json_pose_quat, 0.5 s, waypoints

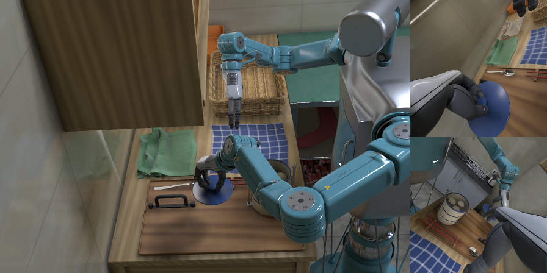R 439 -168 253, 0 0 -100, 8 100 0, 96, tips 15 -31 112, 21 124 112, 4 124 113. L 518 90 189, 0 0 -100, -86 51 0, 17, tips 15 -30 125, 22 -62 125, 4 -61 125. Base. Camera 441 1137 1221, 6 -78 -63, -100 -2 -7
{"right": {"position": [0.439, -0.168, 0.253], "rotation": [0.001, 0.042, 0.999, 0.002], "gripper": 0.096, "thumb": [0.015, -0.031, 0.112], "index": [0.021, 0.124, 0.112], "middle": [0.004, 0.124, 0.113]}, "left": {"position": [0.518, 0.090, 0.189], "rotation": [0.001, -0.497, 0.868, -0.002], "gripper": 0.017, "thumb": [0.015, -0.030, 0.125], "index": [0.022, -0.062, 0.125], "middle": [0.004, -0.061, 0.125]}, "base": [0.000, 0.000, 0.000]}

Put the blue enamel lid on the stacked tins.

{"right": {"position": [0.439, -0.169, 0.253], "index": [0.021, 0.125, 0.111], "middle": [0.004, 0.125, 0.114]}, "left": {"position": [0.384, 0.022, 0.228], "rotation": [-0.001, -0.368, 0.930, 0.001], "gripper": 0.003, "thumb": [0.017, -0.050, 0.118], "index": [0.021, -0.050, 0.121], "middle": [0.004, -0.054, 0.123]}}
